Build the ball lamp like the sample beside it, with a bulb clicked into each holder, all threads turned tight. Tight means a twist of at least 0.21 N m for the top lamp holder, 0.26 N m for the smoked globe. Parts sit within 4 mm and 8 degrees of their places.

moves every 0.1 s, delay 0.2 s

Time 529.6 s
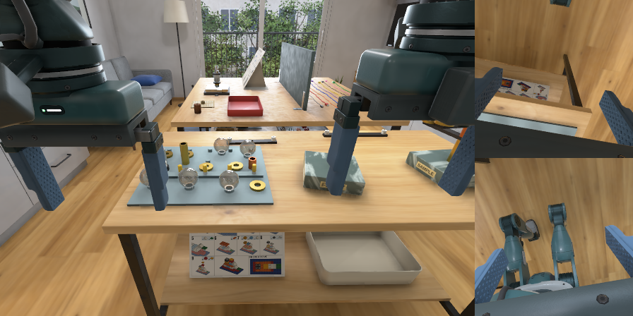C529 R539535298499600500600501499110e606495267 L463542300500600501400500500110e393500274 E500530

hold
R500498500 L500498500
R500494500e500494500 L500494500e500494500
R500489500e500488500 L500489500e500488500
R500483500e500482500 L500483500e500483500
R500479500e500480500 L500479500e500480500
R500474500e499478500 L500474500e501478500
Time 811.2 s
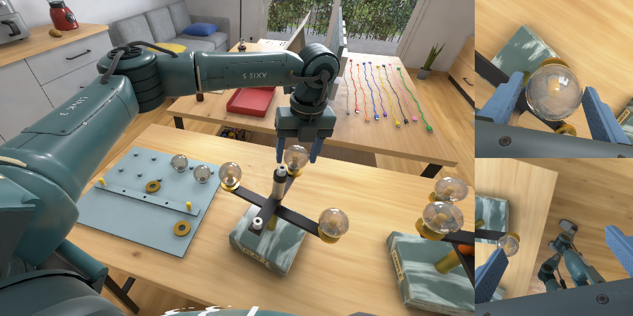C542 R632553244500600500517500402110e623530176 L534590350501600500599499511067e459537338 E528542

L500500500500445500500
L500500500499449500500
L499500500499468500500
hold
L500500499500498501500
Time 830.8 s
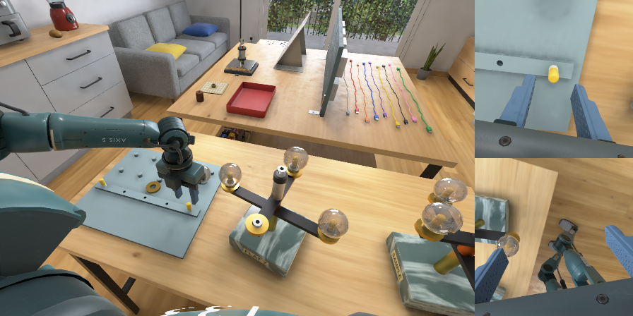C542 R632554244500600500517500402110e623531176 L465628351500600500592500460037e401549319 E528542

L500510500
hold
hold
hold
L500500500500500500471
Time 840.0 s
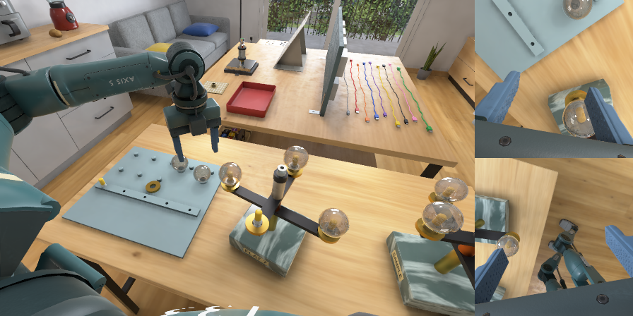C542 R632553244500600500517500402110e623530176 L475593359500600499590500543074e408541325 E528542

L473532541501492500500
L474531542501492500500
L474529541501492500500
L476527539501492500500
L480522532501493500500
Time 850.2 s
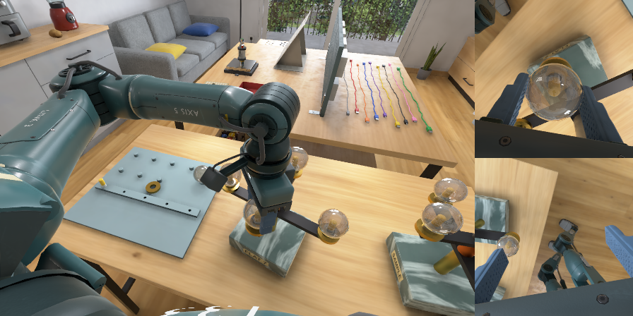C542 R632554244500600500517500402110e623531176 L510591313500600500472500596056e439544337 E528542

L500501500500468500500
L500501501500454500500e499497500
L499500501500448500500
L499500500500447500500
L500500500500446500500
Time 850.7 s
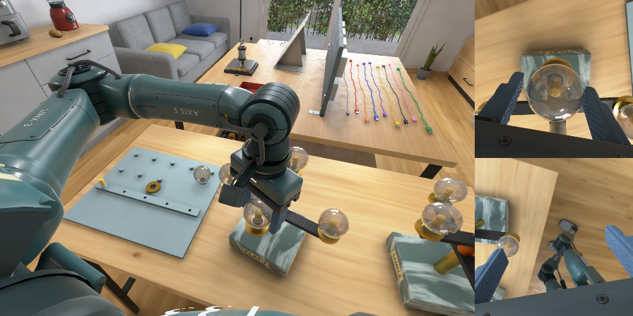C542 R632554244500600500517500402110e623531176 L510591313500600500426500568066e439543337 E528542

L500500500500446501500
L500500500500447501500
L500500500500447500500
L500500500500446500500e499499500
L500500499500446500500
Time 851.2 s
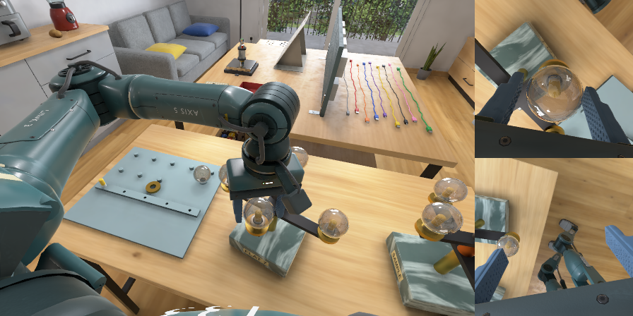C542 R632554244500600500517500402110e623531176 L510591313500600500403500475066e439544337 E528542

L500500500500447500500
L500500500500447500500
L499500500500446501500e501497500
L500500500500446501500
L500500500500447500500
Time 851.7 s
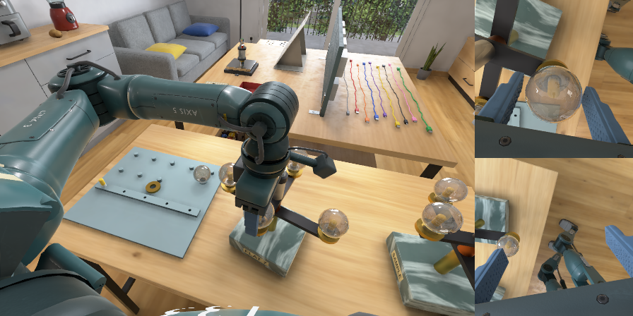C542 R632554244500600500517500402110e623530176 L510591313500600500469500405066e439544337 E528542

L500500500500447500500
L500500500500447501500
L500500500500447501500
L500500500500446500500e499497500
L500500500500446500500
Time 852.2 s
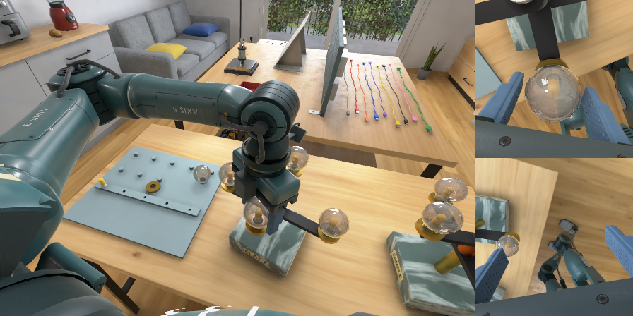C542 R632553244500600500517500402110e623530176 L510590313500600500563500422066e439543337 E528542

L500500500500447501500
L500500500500447501500
L500500500500446500500
L500500500501450500500
L500500500500469501500
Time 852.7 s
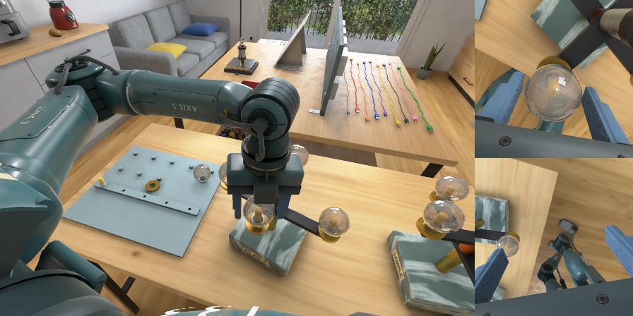C542 R632552244500600500517500402110e623530177 L510589313500600500599500511066e439542337 E528542

L500500500500489501500
L500500500500498500500
hold
L500500500500501500487
L500500500500507500500
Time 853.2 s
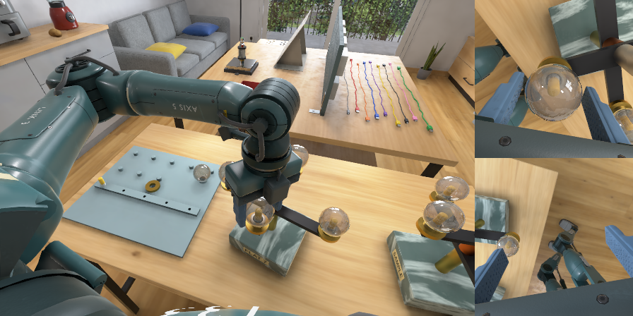C542 R632552244500600500517500402110e623530177 L510589313500600500588500547066e439542337 E528542

L500500500500516500500
L500500500500532500500
L500500500500546499500
L500500500500552499495
L501500500500553499500
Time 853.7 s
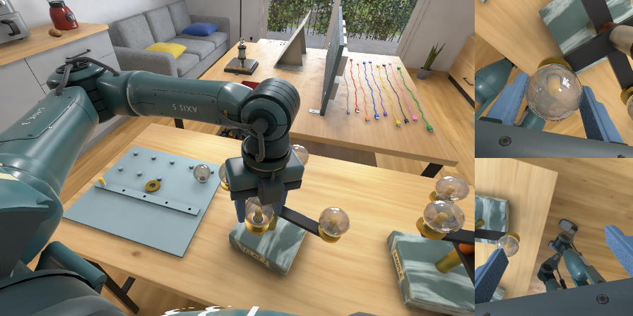C542 R632552244500600500517500402110e623530177 L510589312500600500599500514057e439542337 E528542

L501500500500554499500
L501500500500554499500e499499500
L501500500499554499500
L501500500499551499500
L501500500499539499500
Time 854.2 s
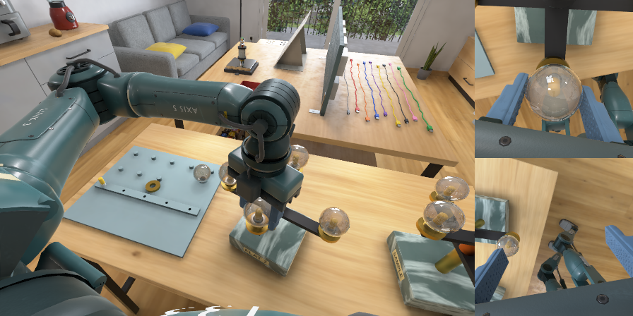C542 R632552244500600500517500402110e623530177 L510590313499600500566501425057e439543337 E528542

L501500500499526499500
L501500499499519499500
L502500499499518499500
L502500499499518499500
L501500499499520499500
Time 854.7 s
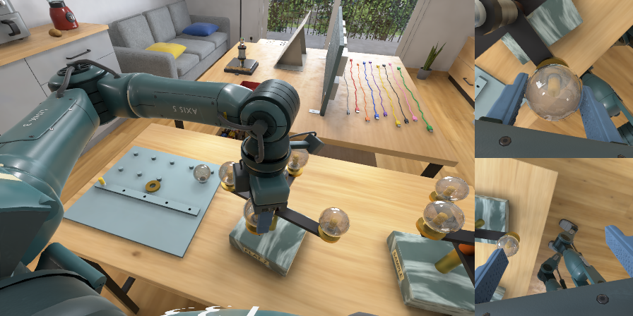C542 R632553244500600500517500402110e623530177 L510590313499600501513501401057e439543337 E528542

L501500499499532499500e498498500
L501500499499546500500
L501500499499552500500
L501500499499554500500
L501500499499554500500
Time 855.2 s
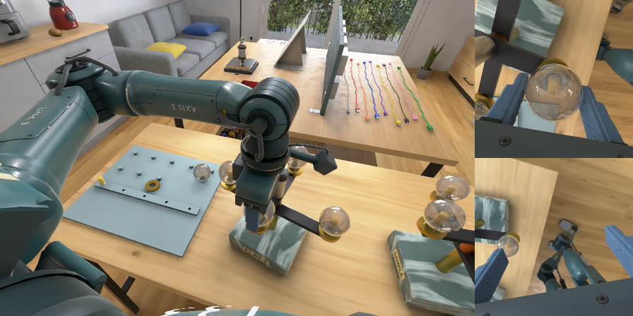C542 R632552244500600500517500402110e623530177 L510589313500600501453501412057e439542337 E528542

L501500499499554500500
L501500499499554500500e500498500
L501500498499554500500
L501500498499554500500
L501500499499554500500
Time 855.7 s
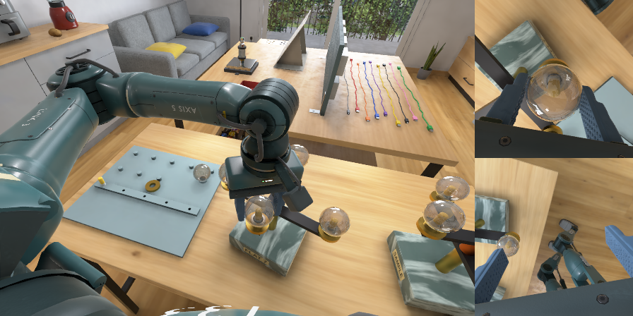C542 R632552244500600500517500402110e623530177 L510590313500600501400500492057e439543337 E528542

L500500499499554500500
L500500499500554500500
L500500499500554500500e501499500
L500500499500550500500
L500500499500531500500
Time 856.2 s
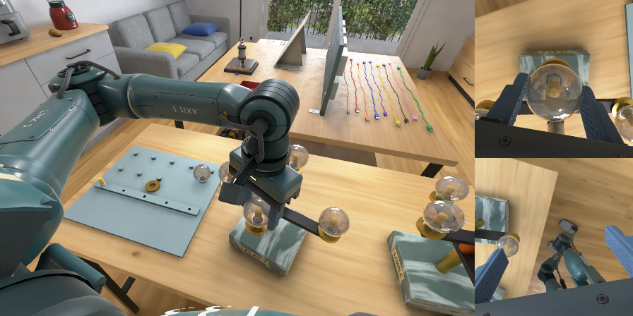C542 R632553244500600500517500402110e623530177 L510590313500600500440500580057e439544337 E528542

L500500499499512500500
hold
hold
L500500499500493500510
L500500499500483500509
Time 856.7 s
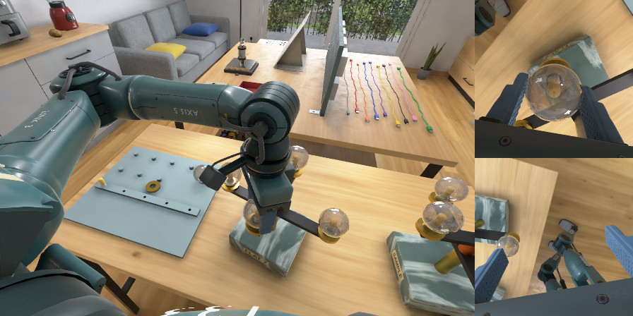C542 R632553244500600500517500402110e623530176 L510590313500600500474500597057e439544337 E528542

L500500500500468500500
L500500501499454500500e498499500
L500500501500447500500
L500500500500446500500
L500500499500447500500
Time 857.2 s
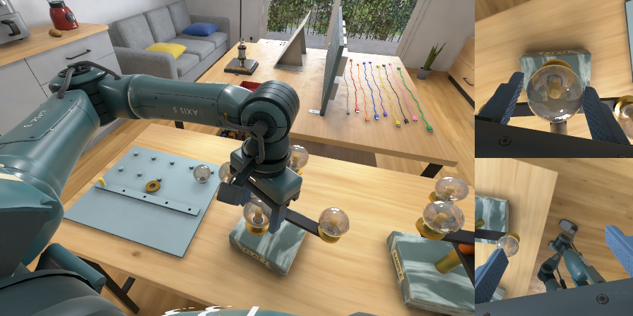C542 R632553244500600500517500402110e623530177 L510590313500600500427500569066e439543337 E528542

L500500500500447501500e499498501
L500500500500446501500
L500500500500446500500
L500500500500446500500
L500500500500446500500
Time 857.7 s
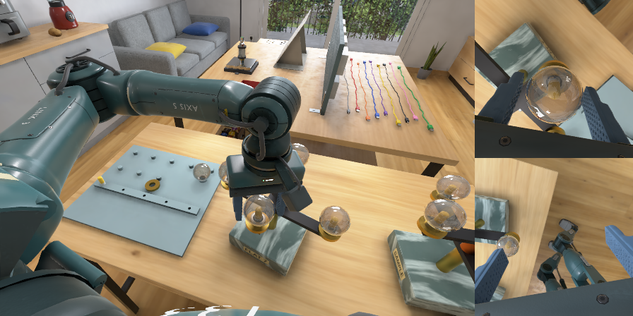C542 R632552244500600500517500402110e623529177 L510589312500600500403500476066e439542337 E528542

L500500500500447500500
L500500500500447501500
L500500500500446501500e501498500
L500500500500446500500
L500500500500446500500
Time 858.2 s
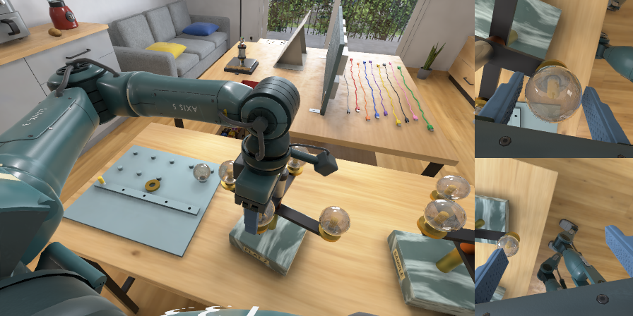C542 R632552244500600500517500402110e623529177 L510589312500600500468500405066e439543337 E528542

L499500500500446501500
L500500500500447501500e502497500
L500500500500447500500
L500500500500446500500
L500500500500446501500
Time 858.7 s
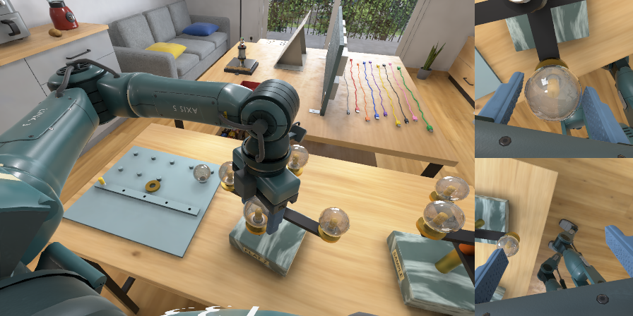C542 R632553244500600500517500402110e623530177 L510590313500600500562500422066e439543337 E528542

L500500500500446501500
L500500500500446501500
L500500500501446501500
L500500500501450500500e500498500
L500500500500469500500
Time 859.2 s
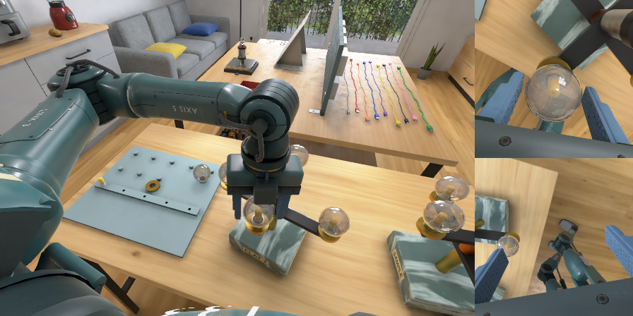C542 R632552244500600500517500402110e623530177 L510590313500600500599500511066e439543337 E528542

L500500500
hold
L500500500500500500500
hold
L500500500500501500488
L500500500500507500500
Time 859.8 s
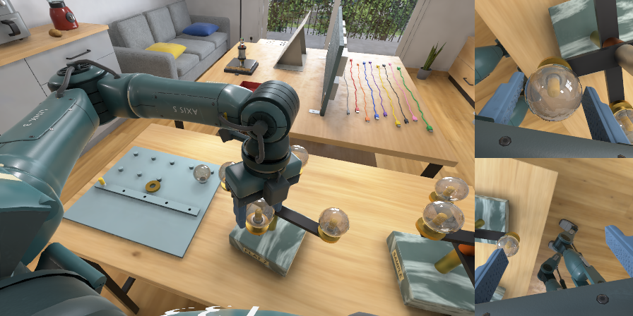C542 R632553244500600500517500402110e623530177 L510590313500600500588500547066e439543337 E528542

L500500500500516500500
L500500500500531500494
L500500500500545499500
L500500500500552499500
L501500500500554499500e500499500
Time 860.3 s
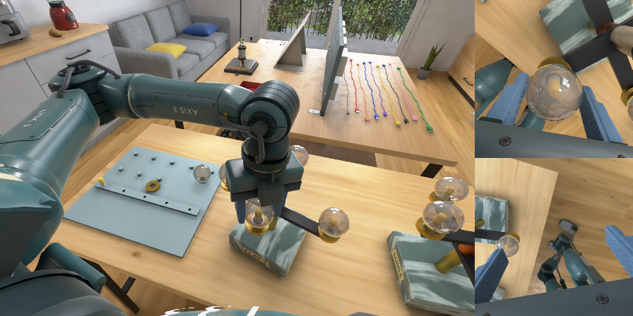C542 R632553244500600500517500402110e623530177 L510590312500600500599500515057e439543337 E528542

L501500500500554499500
L501500500500554499500
L501500500499554499500
L501500500499554499500
L501500500499554499500e499498500
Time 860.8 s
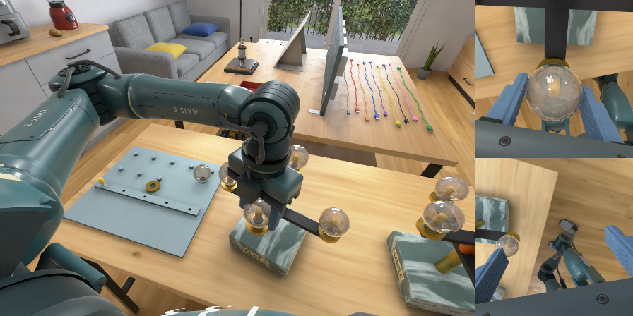C542 R632553244500600500517500402110e623530177 L510590313499600500566501425057e439543337 E528542

L501500500499554499500
L501500499499554499500
L501500499498554499500
L501500499498554499500
L501500499498554500500
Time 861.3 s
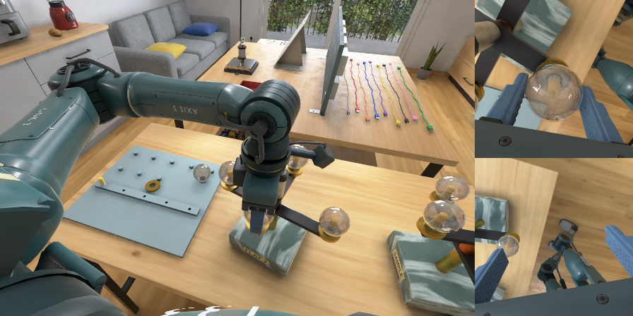C542 R632552244500600500517500402110e623530177 L510590313499600501472501404057e439543337 E528542

L501500499499554500500e500498500
L501500499499553500500
L501500499499553500500
L501500499499554500500
L501500499499554500500
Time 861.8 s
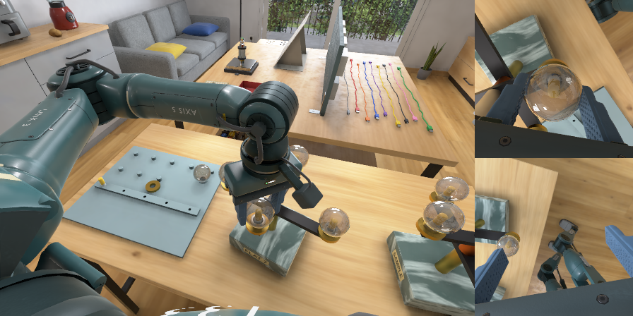C542 R632553244500600500517500402110e623530177 L510590313500600501404501472057e439543337 E528542

L500500499499554500500
L500500499500554500500
L500500499500554500500e502498500
L500500499500554500500
L500500499500550500500
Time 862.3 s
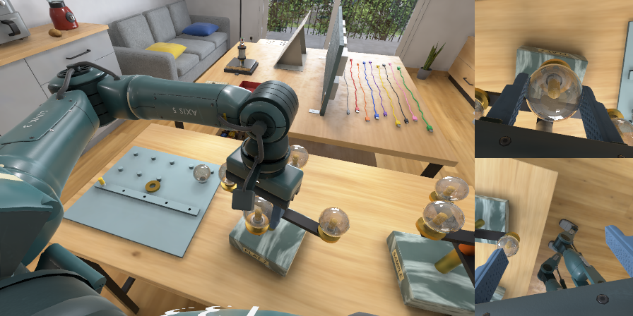C542 R632553244500600500517500402110e623530177 L510590313500600500425500566057e439544337 E528542

L500500499500532500500
hold
hold
hold
L500500499500493500510
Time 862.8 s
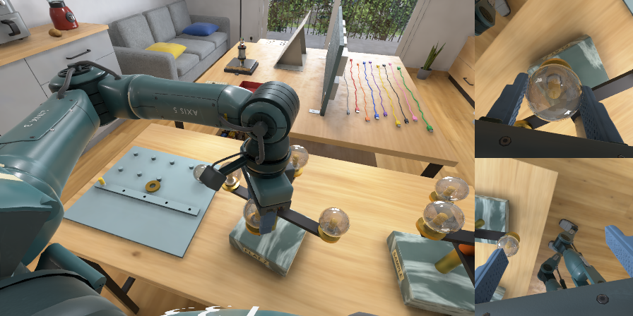C542 R632553244500600500517500402110e623530176 L510590313500600500473500596057e439544337 E528542

L500500499500484500509
L500500499500468500500
L500500500500453500500e500496500
L500500501500446500500
L499500501500445501500
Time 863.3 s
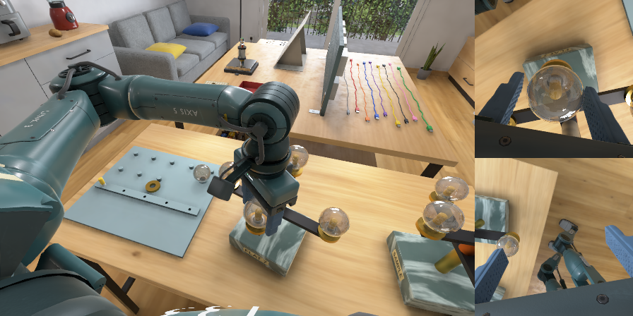C542 R632553244500600500517500402110e623530177 L510590312500600500442500582066e439544337 E528542

L500499500500445500500
L500500500500445500500
L500500500500445500500
L500500500500445501500
L500500500500445501500
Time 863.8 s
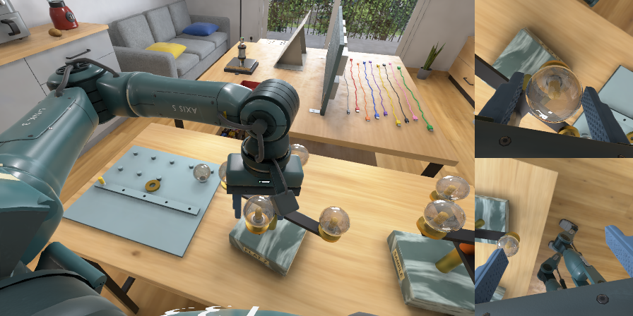C542 R632552244500600500517500402110e623529177 L510590313500600500400500493066e439543337 E528542

L500500500500445500500
L500500500500445500500e498497500
L500500500500445500500
L500500500500445500500
L500501500500445501500
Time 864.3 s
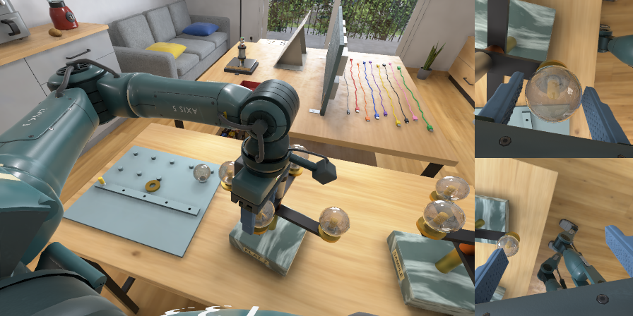C542 R632552244500600500517500402110e623530177 L510590313500600500454500411066e439543337 E528542

L500500500500445501500
L500500500500445500500
L500500500500445500500
L500500500500445501500e501498500
L500500500500445501500
